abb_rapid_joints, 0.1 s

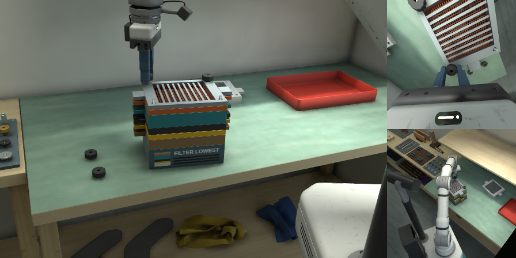R joints -59 36 76 0 68 -25, 382 535 979, 0 0 -100, -99 11 0, 26. Torso joints 435. Camera -539 426 1302, 90 0 -45, 1 -100 3
MoveAbsJ [-58.9,36.2,75.5,0.3,68.3,-25.1], vmax, fine, tool0;
g_MoveTo 26.4;
Set_torso [434.6];

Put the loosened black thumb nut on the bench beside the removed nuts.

MoveAbsJ [-60.4,36.3,72.0,0.3,71.7,-19.2], vmax, fine, tool0;
g_MoveTo 18.3;
